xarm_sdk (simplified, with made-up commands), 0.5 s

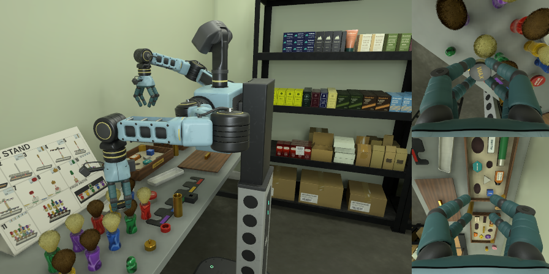R 449 -78 318, 0 0 -100, 100 0 0, 30, tips 19 -23 131, 19 23 131, -19 23 131, -19 -23 131. L 181 487 149, 0 0 -100, 70 -72 0, 14, tips 19 15 130, 19 -15 130, -19 -16 130, -19 15 130. Base. Camera -294 1022 553, 35 -89 -30, -93 -37 -1
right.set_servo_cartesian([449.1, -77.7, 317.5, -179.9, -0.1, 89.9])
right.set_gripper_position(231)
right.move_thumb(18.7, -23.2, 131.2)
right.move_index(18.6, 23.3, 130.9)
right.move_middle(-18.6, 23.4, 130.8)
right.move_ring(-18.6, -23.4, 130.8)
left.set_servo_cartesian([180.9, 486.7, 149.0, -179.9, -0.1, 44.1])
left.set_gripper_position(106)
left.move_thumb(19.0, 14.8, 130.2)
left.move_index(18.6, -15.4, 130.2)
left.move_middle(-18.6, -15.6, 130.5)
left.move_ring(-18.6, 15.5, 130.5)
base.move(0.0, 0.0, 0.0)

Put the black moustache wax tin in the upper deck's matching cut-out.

right.set_servo_cartesian([449.0, -77.6, 317.5, -179.9, -0.1, 89.9])
right.set_gripper_position(233)
right.move_thumb(18.7, -22.6, 131.1)
right.move_index(18.6, 23.4, 130.8)
right.move_middle(-18.6, 23.5, 130.7)
right.move_ring(-18.6, -23.5, 130.7)
left.set_servo_cartesian([195.4, 460.3, 152.3, -180.4, 0.2, 36.1])
left.set_gripper_position(0)
left.move_thumb(18.0, 9.8, 128.2)
left.move_index(18.6, -6.4, 127.2)
left.move_middle(-18.6, -5.6, 126.5)
left.move_ring(-18.6, 5.5, 126.5)
